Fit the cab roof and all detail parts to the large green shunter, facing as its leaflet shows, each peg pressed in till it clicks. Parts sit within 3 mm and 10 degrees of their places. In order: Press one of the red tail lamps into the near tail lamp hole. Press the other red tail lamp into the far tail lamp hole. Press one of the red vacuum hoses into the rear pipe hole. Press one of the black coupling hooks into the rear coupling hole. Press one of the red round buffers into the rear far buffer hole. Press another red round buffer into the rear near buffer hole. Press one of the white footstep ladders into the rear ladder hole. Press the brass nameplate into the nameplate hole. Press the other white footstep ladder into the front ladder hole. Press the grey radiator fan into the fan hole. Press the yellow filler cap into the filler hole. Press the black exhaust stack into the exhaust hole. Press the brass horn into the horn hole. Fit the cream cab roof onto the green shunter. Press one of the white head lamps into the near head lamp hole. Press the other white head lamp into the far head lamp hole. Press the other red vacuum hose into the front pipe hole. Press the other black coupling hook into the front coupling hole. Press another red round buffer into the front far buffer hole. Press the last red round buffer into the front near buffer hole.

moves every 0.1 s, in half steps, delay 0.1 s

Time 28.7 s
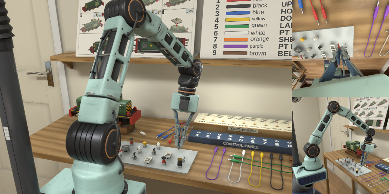C517 R523623502482597484596514478003e484504464

R482494546529478511500
R482494549531478513500
R481496547531478513500
R481498547531478513500
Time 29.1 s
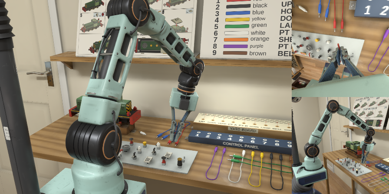C517 R519621512474597502597526499003e487503460

R481496547528480513500
R482496549528480513500
R479498549531478513500
R479496549531478513500
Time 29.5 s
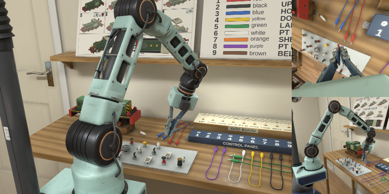C517 R515620522464592517592532521003e492505459

R481494547531480513500
R481496547531480513500
R481496547531478513500
R481496547529478514500e533530516
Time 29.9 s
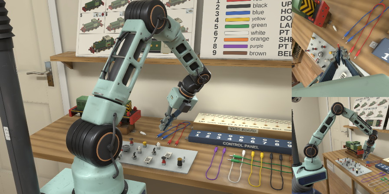C517 R511620533452583530584533543003e499508460

R480498546528478513500
R478498547529478511500
R480496546531480513500
R480496546531480513500
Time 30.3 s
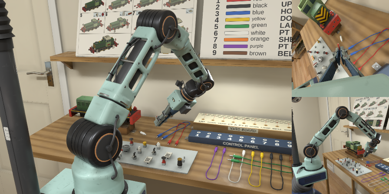C517 R506619543439570537572529564003e507515463

R479496549531480513500
R478494547528480513500
R478496544528480513500
R475496544531478513500
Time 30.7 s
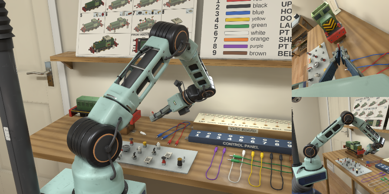C517 R501617555426554540556518581003e517529469

R474496543531480513500
R476496536525484510500
R477498529519488509500
R481498520514490506500
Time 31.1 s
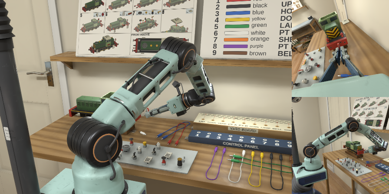C517 R496617563416540537542505591003e522540474

R485500513510492505500
R491498505
R499500501
hold
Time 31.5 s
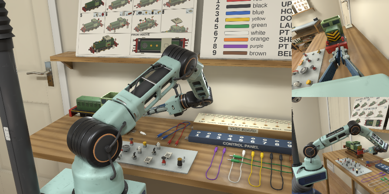C517 R493617565413535535538501593003e522543476

hold
R500500500
R499500501
R493504504
R486506505
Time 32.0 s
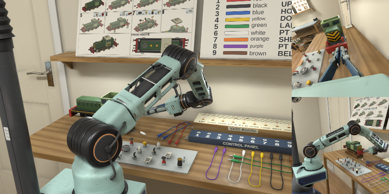C517 R493617566413535535538501593003e522543476

R484504506
R488500505
R488500505
R484500506
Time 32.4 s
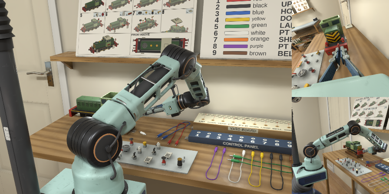C517 R490617567413535535538501592003e521543476

hold
R494500503
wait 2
R488500505
R481500506
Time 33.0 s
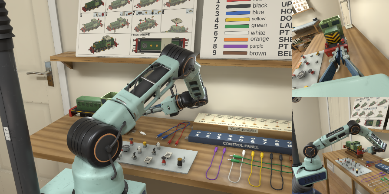C517 R489617567413535535538501592003e521543477

R476500509
R474500510
hold
hold
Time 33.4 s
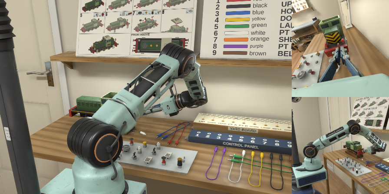C517 R489617567414536536538501592003e520542477

R487500506
R497500500
R500500500
R501500499
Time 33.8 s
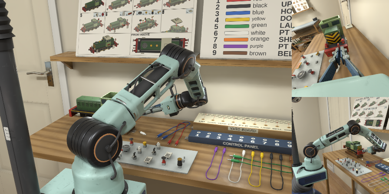C517 R489617567413535535538501592003e520543477

hold
hold
hold
R501500499500500500510
R501500499500500500507
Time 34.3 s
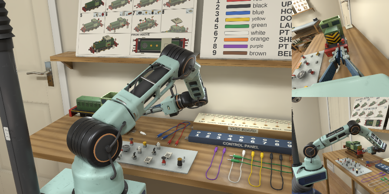C517 R489617567413535535538501593003e521543477

hold
hold
R503500500
R509500498
R514502495
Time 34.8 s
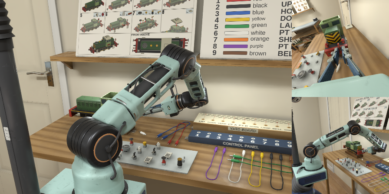C517 R489617567413535535538501593013e521543476

R522502491
R525500488
R523500484493504498500
R519500482483510494500
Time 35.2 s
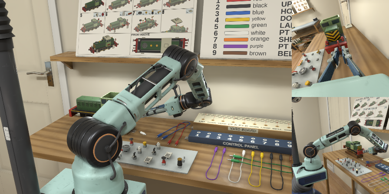C517 R493617565413535535538501592013e522544475

R517500477478514490500
R514502471474516489504e471442486
R513504467472518487500
R507502466471518486500
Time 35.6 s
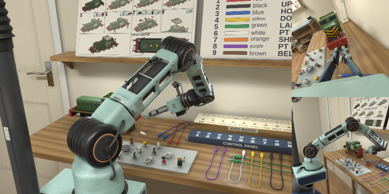C517 R497618560419545538548512587014e519535472

R506502468469518487500
R503502468469518487500
R503502465469518487500
R503500465469518487500
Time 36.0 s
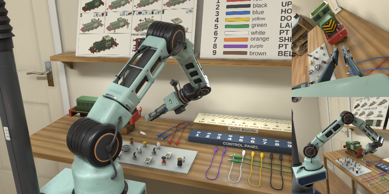C517 R499618553430561537561525575017e511522469

R502502466469518487500
R502502466469518487500
R502502466468518486500
R502502466469518487500
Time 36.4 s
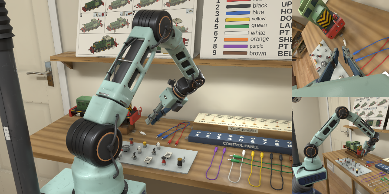C517 R499619546441575531574534559017e502514466

R502502466469518487500
R502502463469518487500
R502500466469518487500
R502500466469518487500
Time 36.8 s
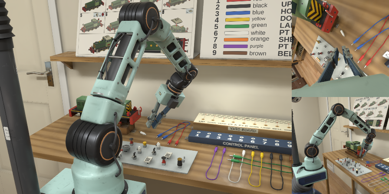C517 R499619537454587519585538536017e491507465

R502502466469518487500
R500502465469518487500
R500500465469518487500
R503500465469518487500
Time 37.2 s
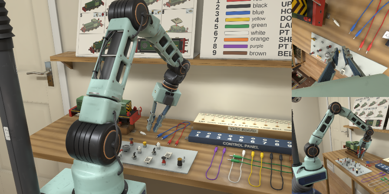C517 R500619530463592507592536518017e486506465

R502500466469520487500
R500502465469520487500
R500502465469518487500
R502502466469518487500
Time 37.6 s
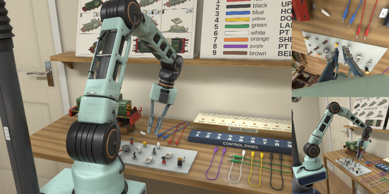C517 R500619523471595491596529497017e480506467

R502504466469518487500
R500504467469518487500
R501508469469518487500
R500510470471518489500
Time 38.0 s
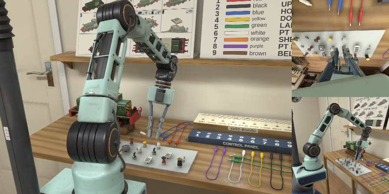C517 R500620514478593470596515476017e476509473

R501512477475516490500
R499514484481512491500
R501514489486508494500
R500510492490506495500
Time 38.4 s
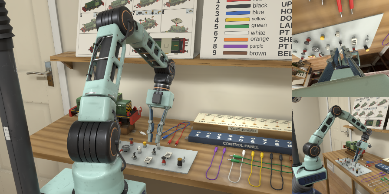C517 R500623510480588458593504464017e475513478

hold
R499502499
hold
hold
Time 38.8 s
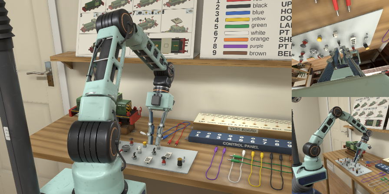C517 R500624509481587454592500462017e475514480

R499516499499500501500
R499532499
R499532499
R499520499
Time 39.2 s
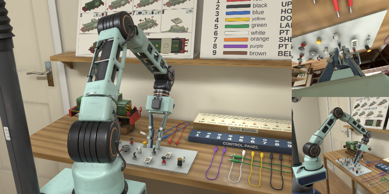C517 R500628509480586454592500462017e475516481

hold
hold
R500500500501500499483
hold
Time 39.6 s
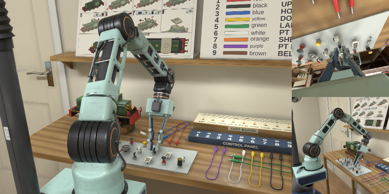C517 R500630509481587454592500462017e476517482

R500500500500500500500
hold
hold
hold
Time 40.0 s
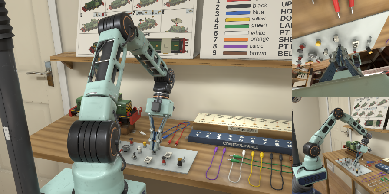C517 R500630509481587454592500462003e475517482

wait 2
R501494501
R501488501
R500482500
R500478500
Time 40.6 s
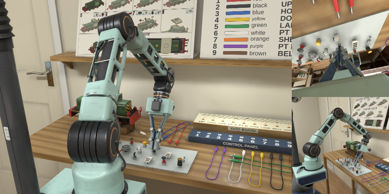C517 R500628509481587454592500462003e475516481

R500484500
hold
hold
R500500500
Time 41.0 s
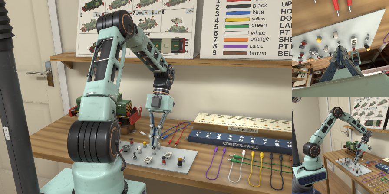C517 R500626509481587454592500462003e475515480

R499498501
R500492506508494503500
R499486511515488508500
R499482520522484510500
R497486527526482511500
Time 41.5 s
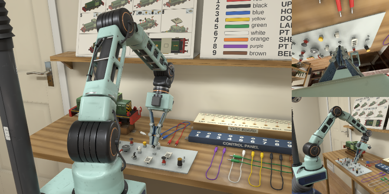C517 R500624510480589458594505466003e475513478

R497490530529478511500
R497494532529478511500
R498496534528478513500
R498500534529478514500
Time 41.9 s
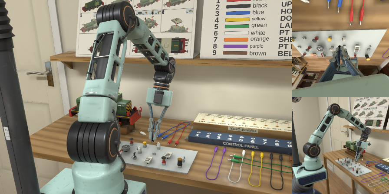C517 R499622516478594474597518483003e477508472

R498500534531478513500
R497500535531480513500
R497502535529480511500
R498502534529478511500e517500492
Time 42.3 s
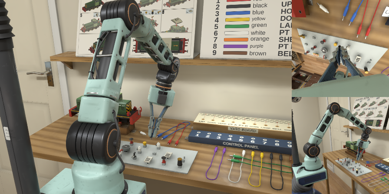C517 R499622524472596490596528504003e481506468

R498500534531478513500
R500500535531478513500
R500500535529478514500
R498502534528478513500
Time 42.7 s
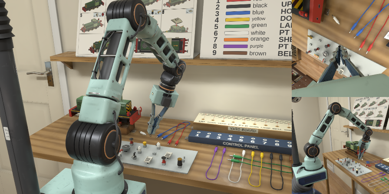C517 R498622531464593506590533527003e486507466

R498502534529478511500
R498500534531480513500
R498500534531480513500
R497500535531478513500
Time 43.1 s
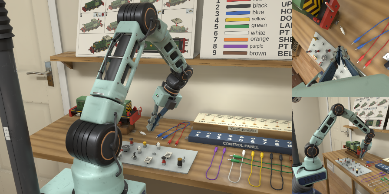C517 R498622539454587519581533549003e494510466

R497500535529478511500
R496500534529478514500
R496500534529478514500
R496500534531480513500
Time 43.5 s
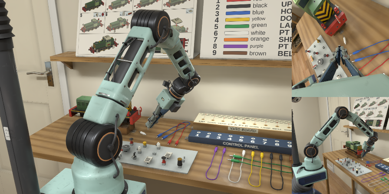C517 R497622546442577528568527568003e503515467

R496500534531480513500
R494498532528480513500
R491500532528478513500
R487500531529480511500
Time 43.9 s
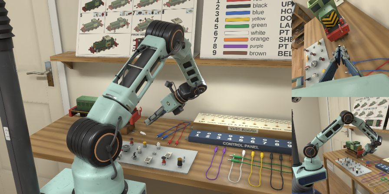C517 R496622555429562533551515584003e514527470

R486500529526482511500
R483498523519486509500
R487500515514490506500e506524513
R490498509511494503500
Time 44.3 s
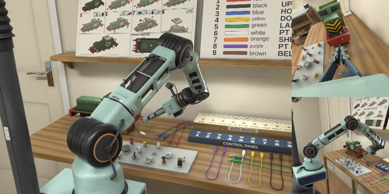C517 R493622560420551532539503592003e519535473

R494500505
hold
R500500500
hold
hold
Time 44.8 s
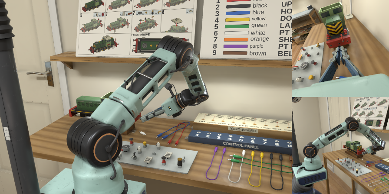C517 R492621561419549533538500593003e519536474

R494500503501498501500
R488500505500498503500
R487502506
R488500505
R488500505
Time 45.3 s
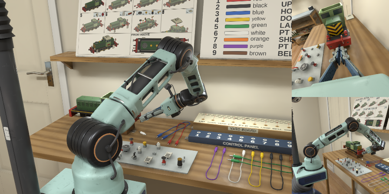C517 R490622562419548532537500593003e518537475

R486500505
R490500504
hold
hold
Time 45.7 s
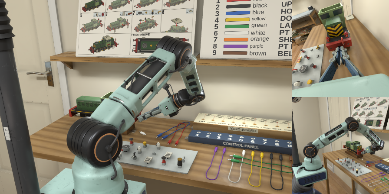C517 R489621563419549532537500593003e518536475

R487500504
R481500506
R477500510
R474500510
R474500510501500501500
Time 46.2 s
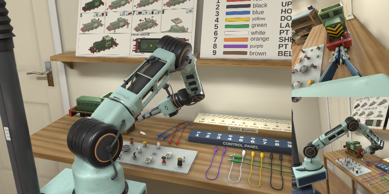C517 R488621563419549532537500593003e517536475

R477500510
R487500506
R497500503
R500500500
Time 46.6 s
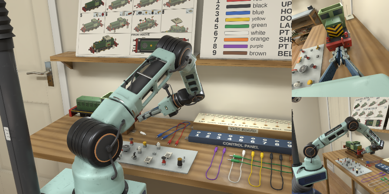C517 R488621563419549532537500593003e518536475

R501500499
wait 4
R504500499
hold
hold
R506500497500500500510
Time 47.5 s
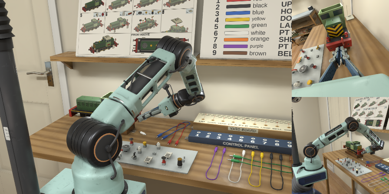C517 R488621563419548532537500593003e518536475

R506500497500500500507
hold
hold
R506502497
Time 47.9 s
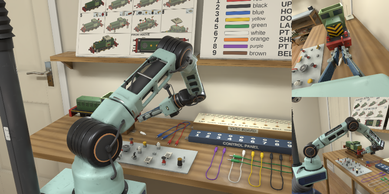C517 R489621562419548533537500593013e518536475

R517502492
R525500488496504498500
R524500481490510498500
R520500474483516496500
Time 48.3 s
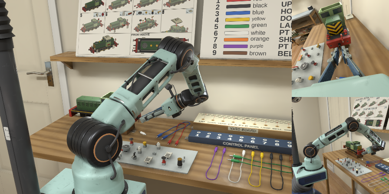C517 R492622561419549533538501592013e519536474

R521500467476520495500
R519500461473522492516
R516500458472524490500
R512500457471524492500
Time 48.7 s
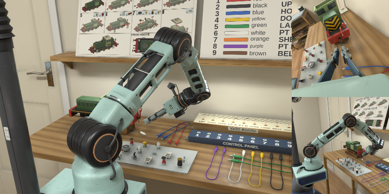C517 R497622553428559536553515583020e514524467

R511500455471524492500
R509500457472522493500
R509500457472522493500
R509500457471524492500
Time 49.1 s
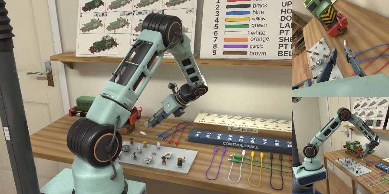C517 R499622545437569535567526569029e508517464

R509500457471524492500
R508500455471524492500
R508500455472524493500
R506498456472522493500
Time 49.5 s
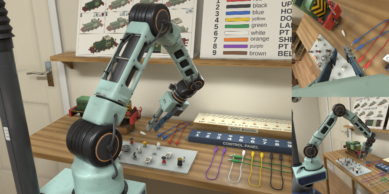C517 R501622534448580530581535546029e498507459

R508500455471522492500
R508500455471524492500
R508498455471524492500
R508498455469524493500
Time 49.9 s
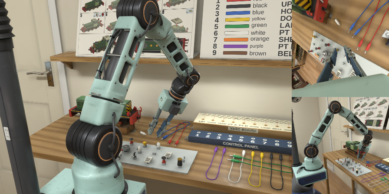C517 R503622525457587522589538526029e492504458

R508498455472524493500
R508498455472524493500
R508496455471524492500
R508498455471524492500
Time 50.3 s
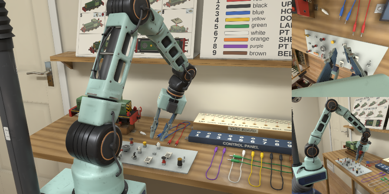C517 R505621514465593509594535497029e485501456

R508498455471524492500
R509498457471524492500
R509498457472524493500
R508498455472524493500
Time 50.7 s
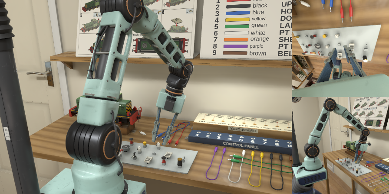C517 R506621506471595496593528476029e482500456

R506500456471524492500
R508502458471524492500
R507504461472524493500
R506508465473520495500
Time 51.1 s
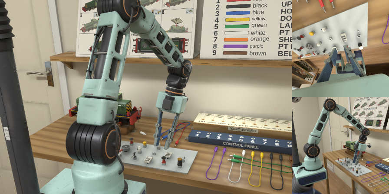C517 R508621496474595481588515454029e481501458

R504512472476518495500
R502514482482514495500
R502512487489510497500
R502508493493506498500
